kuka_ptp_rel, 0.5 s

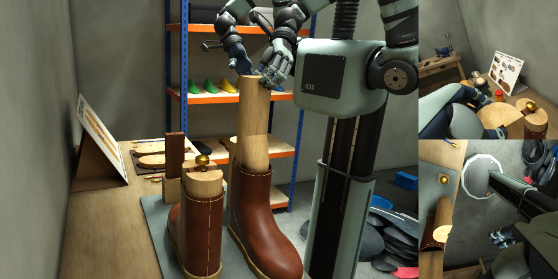R joints 169 -10 -38 137 -72 -43 161, 340 -136 1199, 52 75 -41, -69 8 -72, 81, tips 13 -10 103, 18 89 104, 3 90 105, -11 90 102. L joints 161 -5 55 118 71 -17 96, 470 75 1229, 58 -18 -79, -32 -95 -2, 34, tips 13 -18 104, 17 -64 105, 3 -65 105, -10 -61 102. Torso joints 813. Base. Camera 987 601 1325, -56 -77 -32, -82 58 3

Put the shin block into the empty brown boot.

L: PTP_REL {A1 -10.43, A2 -6.57, A3 -3.16, A4 5.15, A5 -2.17, A6 10.22, A7 14.13}
L: GRIP(19.1)
